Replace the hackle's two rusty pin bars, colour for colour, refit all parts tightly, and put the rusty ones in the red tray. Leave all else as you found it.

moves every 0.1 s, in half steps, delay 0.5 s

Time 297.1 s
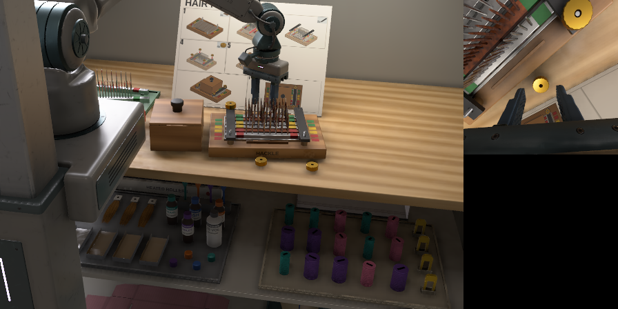C529 R527668616501600499424501565044e451571594

R486478492500598500500e476496505
R485480489500598500500e476498505
R480482489500598500500
R478484488499598501500
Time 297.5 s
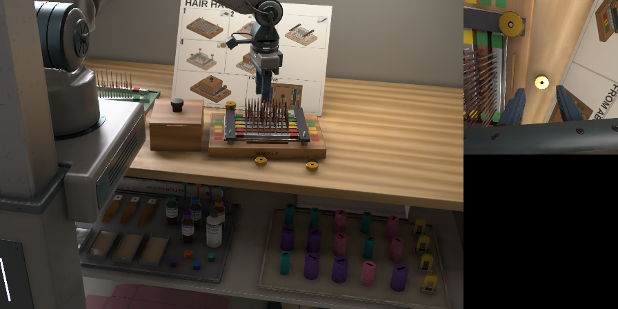C529 R526662615501600500484500599044e446570595

R480484487500598500500e472496504
R478486485499598499500e468502505
R473490485500598500500e465504505
R471492484500598500500e466502504
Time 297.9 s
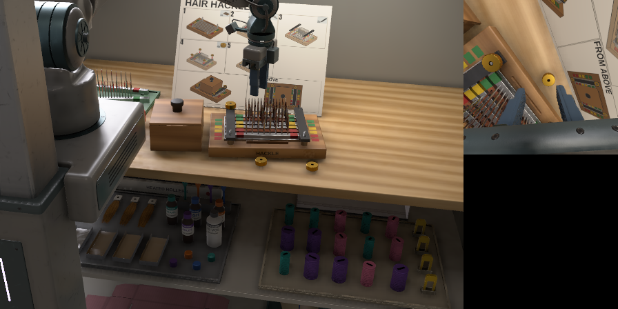C529 R522656613501600500560500580044e440569596

R471494481500598500500e465500503
R468494481499598501500e465502503
R467496483499598501500e465506503
R465500481499598499500e463504501
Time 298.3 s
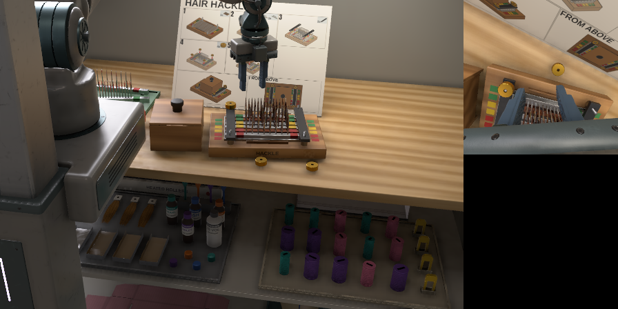C529 R517653611501600499598499521044e433568597

R468502481499588499500e465500500
R474500484500574500500e470500500
R483500489500552500500e483504501
hold
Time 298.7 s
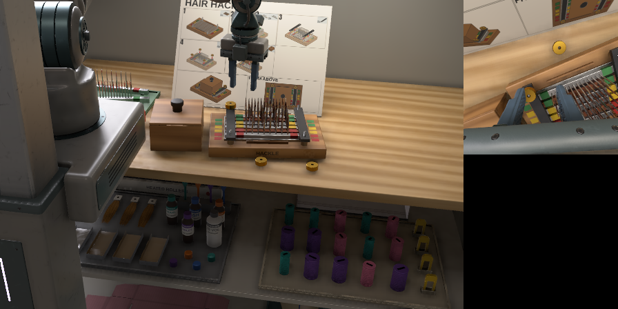C529 R512652607501600500592499460044e428568597

R499500499500506500500
hold
hold
R499516501
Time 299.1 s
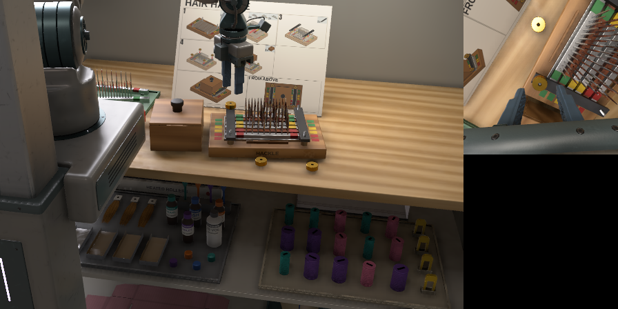C529 R505652603501600500546499411044e420569597

R500536503
R502552504
R500556506e509538505
R500542503
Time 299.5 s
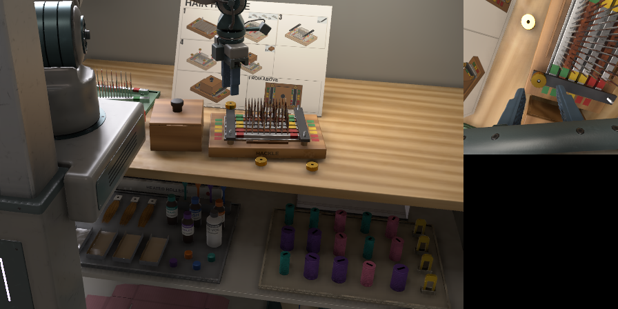C529 R504652603501600500540499408044e420569597

R499526501
R500510500
R501504499500500500460
R500500500500500500460
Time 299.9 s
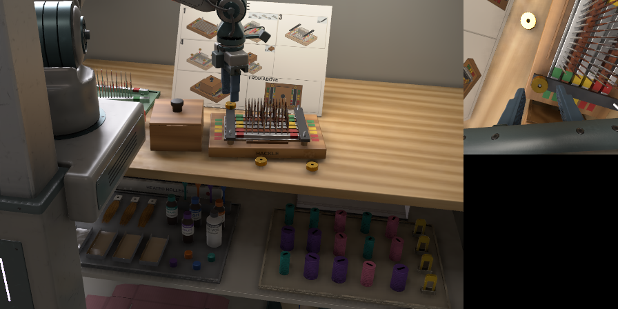C529 R505660604501600500541499409044e421574598

R500500500500500500461
hold
R500500500500492500500
R500500500500450500500e500500500
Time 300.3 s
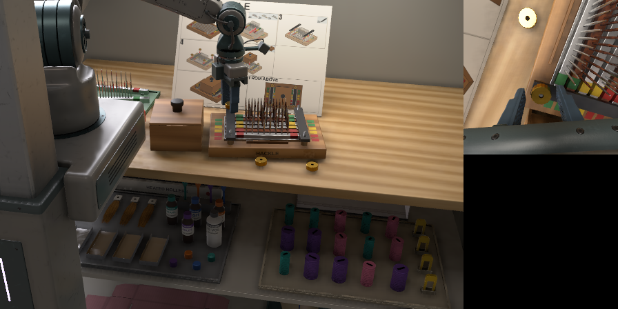C529 R504665604501600500541499409044e421577598

R500500500500404500500
R499500501500380500500e501490499
R499500501500376500500e501492499
R499500501500376500500e503496500
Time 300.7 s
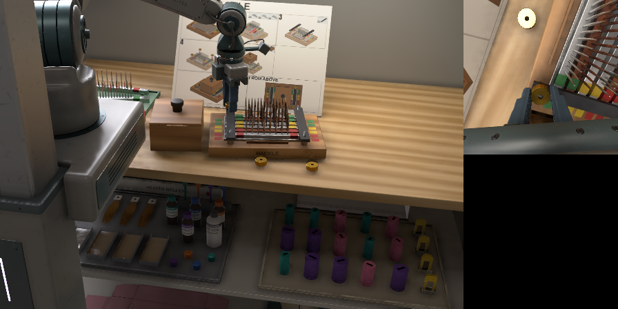C529 R505665604501600499541499409026e421577598

R497498503499376501500
R497500503499374501500e501488499
R496500502500374503500e501492499
R494500503500374503500
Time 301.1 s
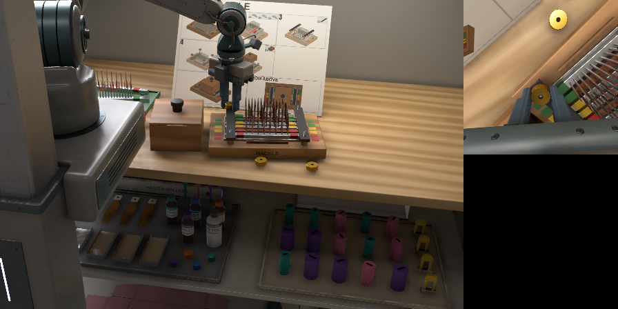C529 R505665604501600499589499454026e422575598

R494500503500376503500e504488498
R493500502500376503500
R493500502500374503500e504488498
R493500502500374503500
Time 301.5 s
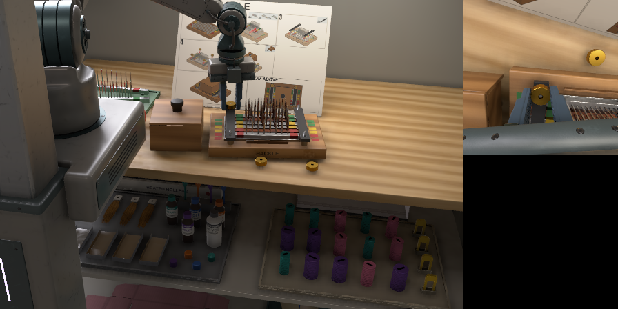C529 R505665604502600499591499541026e423574598

R492500500499374501500e504490498
R492500500497376503500
R493500499497376503500e506486497
R493500499499376501500e508484497
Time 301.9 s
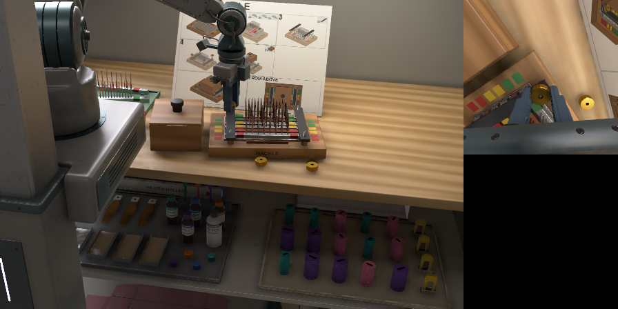C529 R505665604502600500535500594026e424571598

R494500497499374501500e506484497
R494500497499374501500
R494500497499376501500e510482495
R494500497499376501500
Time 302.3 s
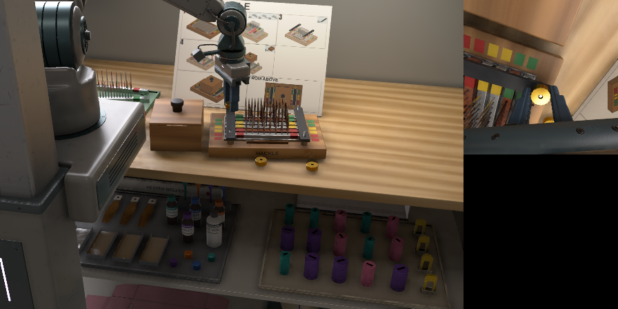C529 R505665604502600500448501586026e425569597

R496500499499376501500e510482495
R496498499499376501500
R496498499499382501500e511482494
R497498500499424501500
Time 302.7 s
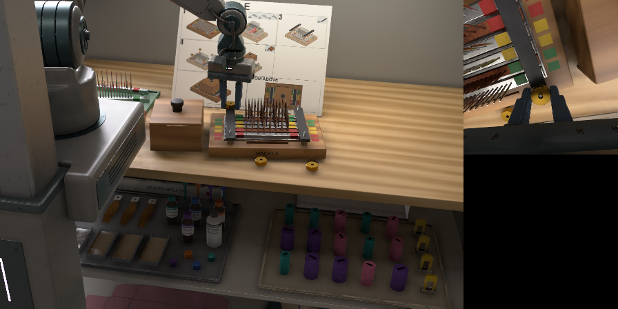C529 R505665604501600500400501501026e427564596

R499500499499470501500
hold
hold
hold
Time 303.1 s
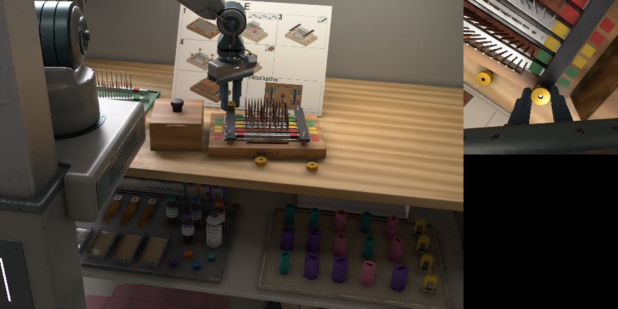C529 R505665604501600500436501423026e430560595

hold
R499500499
hold
R497500497
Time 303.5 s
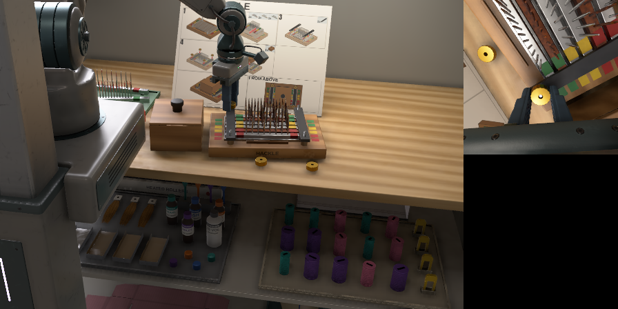C529 R505665604501600500455500411026e430559595

hold
hold
R497500497500500500510
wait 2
R501498501
R501498501500528500500
R500500500500576500500e492518506
R500500500500610500500
R500500500500622500500e488526507
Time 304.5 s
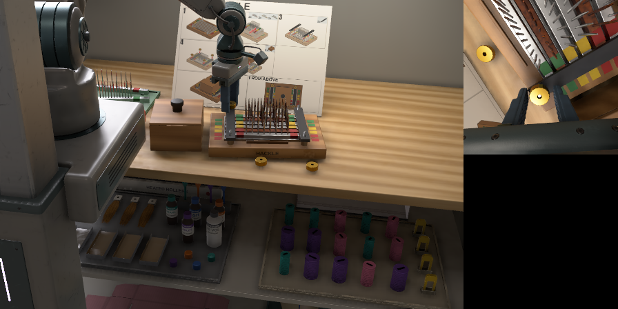C529 R504665604501600500455500411036e430559595

R501500499500624500500
R501502499500624500500e489524506
R500500500500624500500
R500500500500624500500e490520505
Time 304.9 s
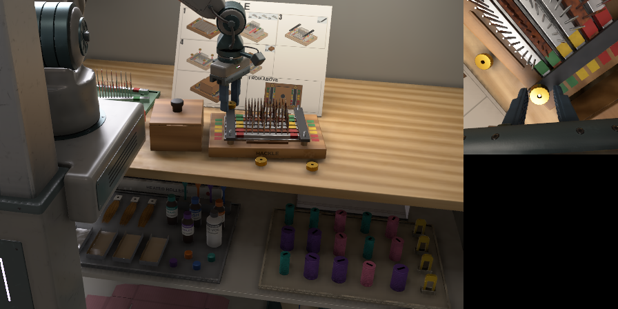C529 R504665604501600500427500431036e429561596

R500498500500626500500
R500500500500626500500e492518503
R500500500500624500500
R499500499500624500500e492518503
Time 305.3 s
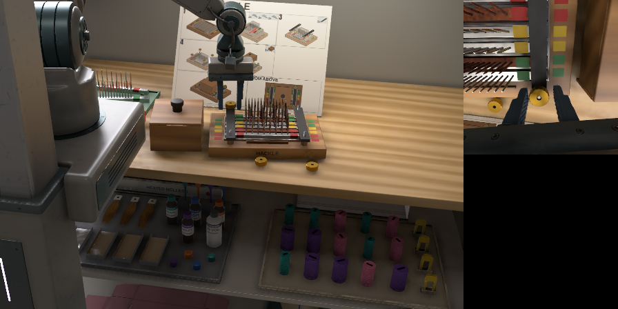C529 R504665604501600500401501513036e426566597

R500498500500624500500
R500500500500624500500e494516503
R500502500500624500500
R500502500500624500500e493514502
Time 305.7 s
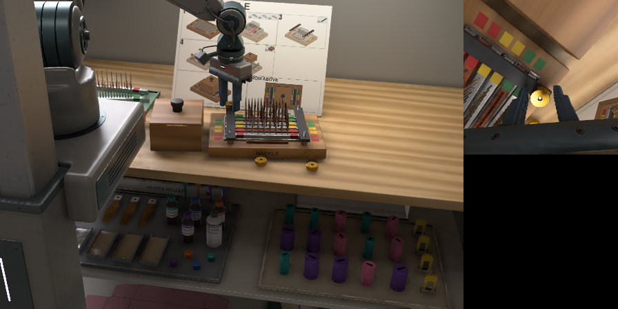C529 R504665604501600499449501586036e425569597

R501500499500626500500
R501500499500626500500e493514502
R500498500500624500500
R500500500499624499500e493512502
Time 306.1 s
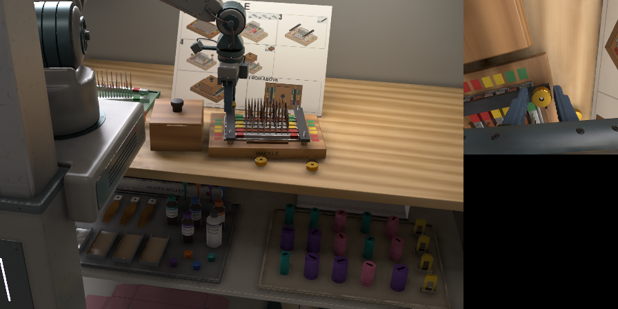C529 R504665604501600499536500593036e423572598

R500500500499624499500e493514502
R500500500500624500500
R499500501500624500500e497506500
R500500500500624500500
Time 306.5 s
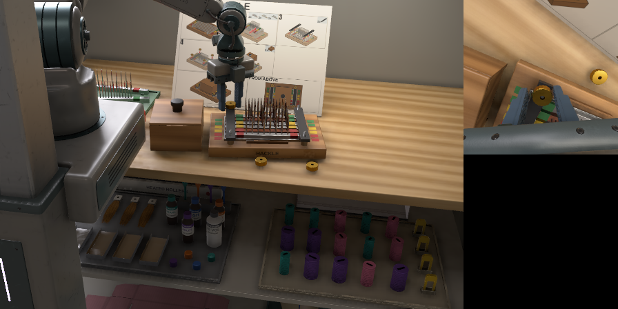C529 R504665604500600500595500530036e422574598

R500500500499598499500e494508500
R500498500499550499500
R500500500500514500464
hold
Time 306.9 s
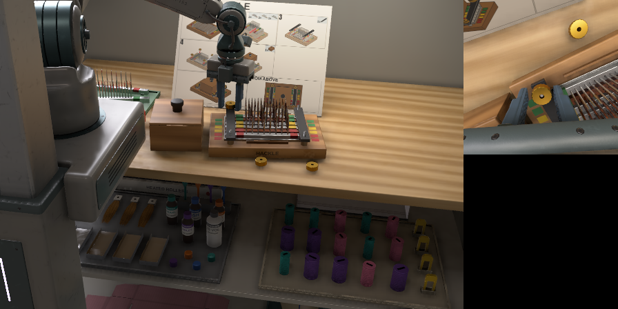C529 R504665604500600500583499444036e422576598

R500500500
hold
R500500500500472500500
R500500500500426500500e500496500
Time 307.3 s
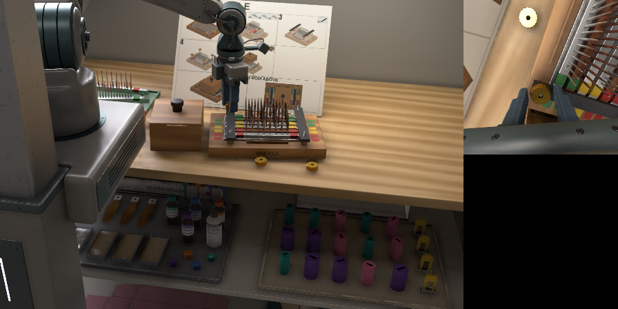C529 R504665604501600499541499409036e421577598

R500500500500390500500e500496500
R500500500501378501500e500496500
R499500501501376501500
R497500503501374501500e501490499
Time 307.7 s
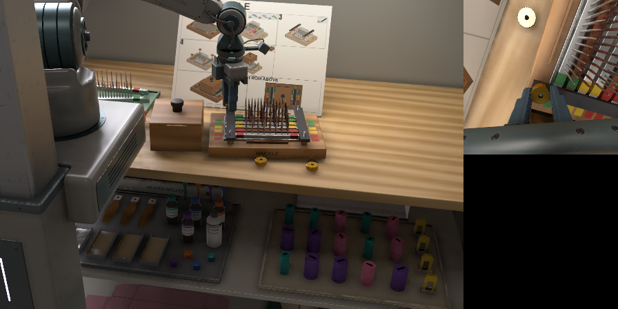C529 R504665604501600499547499412026e421576598

R497500503501374501500
R497500503500374503500e501490499
R494500503500374503500
R493500504500376503500e501488499
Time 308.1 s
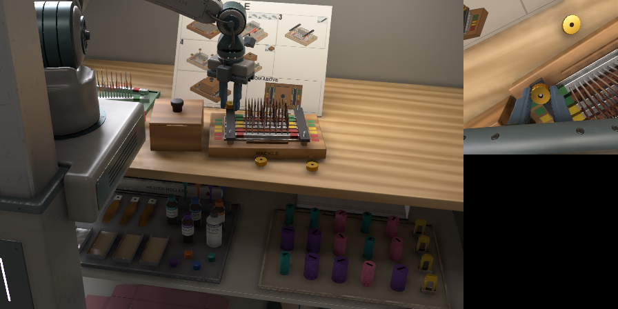C529 R505665603501600499593499464026e422576598

R492500503500376503500e503494500
R490500502500374503500e501488499
R490500502500374503500e504488498
R489500500500374503500e503484497
